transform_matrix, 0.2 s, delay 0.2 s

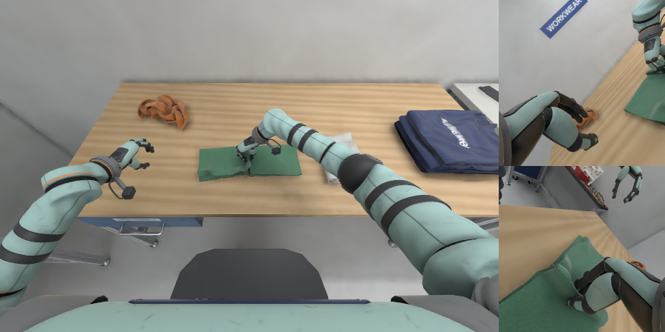R 517 15 825, 0 0 -100, -6 100 0, 6, tips 13 22 105, 21 40 105, 4 42 106. L 419 301 971, 41 -8 -91, -89 15 -42, 30, tips 13 -18 104, 18 -61 105, 4 -61 105. Base. Head 0 53. Camera 104 2 1411, 54 0 -84, 0 -100 0
right matrix: -0.998 -0.062 0.001 0.517 -0.062 0.998 -0.001 0.015 0.000 -0.001 -1.000 0.825; gripper: 0.006; thumb: 0.013 0.022 0.105; index: 0.021 0.040 0.105; middle: 0.004 0.042 0.106
left matrix: -0.174 -0.894 0.413 0.419 -0.985 0.154 -0.082 0.301 0.009 -0.421 -0.907 0.971; gripper: 0.030; thumb: 0.013 -0.018 0.104; index: 0.018 -0.061 0.105; middle: 0.004 -0.061 0.105
base: 0.000 0.000 0.000
head: 0.000 0.920

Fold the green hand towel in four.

right matrix: -0.998 -0.061 0.000 0.517 -0.061 0.998 0.000 0.013 0.000 0.000 -1.000 0.854; gripper: 0.000; thumb: 0.015 0.047 0.097; index: 0.016 0.027 0.099; middle: 0.004 0.033 0.102
left matrix: -0.174 -0.894 0.413 0.419 -0.985 0.154 -0.081 0.301 0.009 -0.421 -0.907 0.971
